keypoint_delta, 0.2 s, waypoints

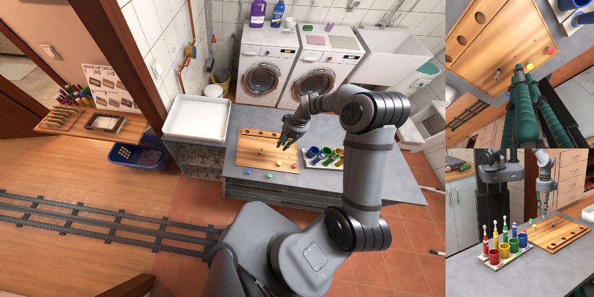R 325 696 417, 0 100 0, 100 0 -9, 24. Base. Camera 840, 0 87 50, 100 0 0

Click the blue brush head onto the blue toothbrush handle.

R462515509501500486499500514 B500500500
